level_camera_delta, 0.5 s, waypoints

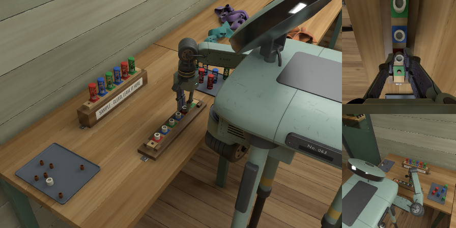R 65 819 1055, 0 100 0, -84 0 54, 20. Base. Camera 882, 1 63 77, 100 -1 0

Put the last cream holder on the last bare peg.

R499487499500500500511 B500500500
